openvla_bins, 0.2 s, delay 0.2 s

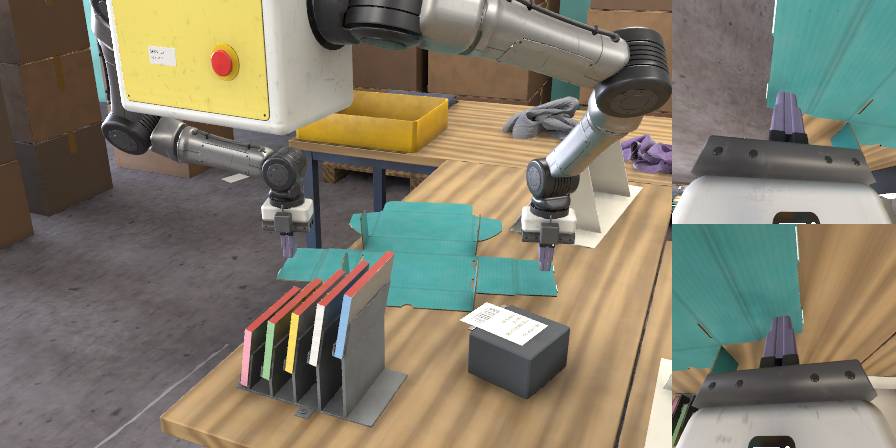R 401 72 1420, 3 92 40, 98 5 -18, 0. L -94 51 1512, 3 92 40, 98 5 -18, 0. Base. Camera 1535, -3 -92 -40

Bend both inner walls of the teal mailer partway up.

135 138 136 128 128 128 0 122 138 138 128 128 128 0 128 128 128
